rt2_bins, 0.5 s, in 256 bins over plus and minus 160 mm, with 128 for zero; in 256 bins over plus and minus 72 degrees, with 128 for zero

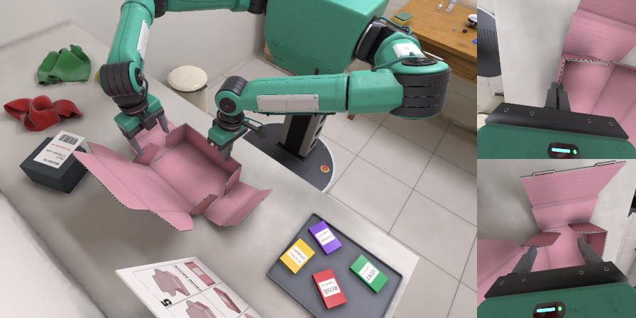R 705 -120 97, -12 11 -99, -99 1 13, 84. L 594 49 64, 9 -1 -100, 100 -3 9, 3. Base. Camera 1008 376 737, -51 -34 -79, -63 78 6

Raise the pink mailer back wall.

0 103 129 119 128 114 128 61 128 128 128 128 128 128 254 128 128 128
